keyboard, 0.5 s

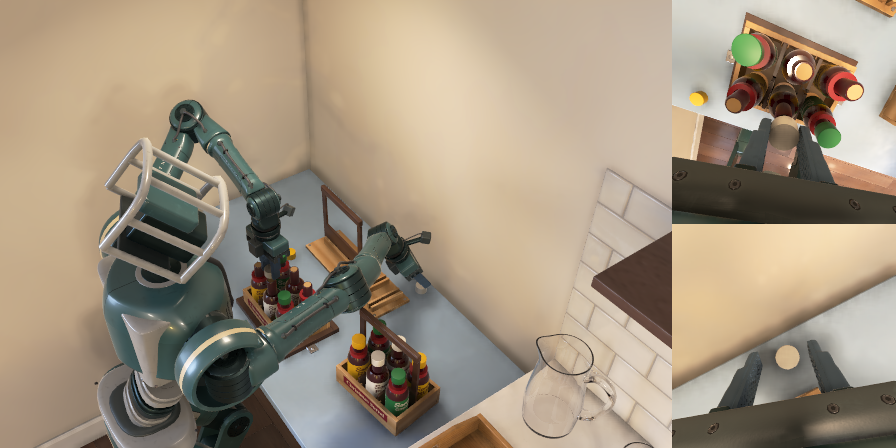R 201 1383 1361, 52 84 17, 31 0 -95, 53. L -183 1247 1254, 0 100 0, 66 0 -75, 30. Base. Camera 1440, -1 66 75, 100 2 0

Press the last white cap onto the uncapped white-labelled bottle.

R> d1 f33 x13 L> a1 f20 x10
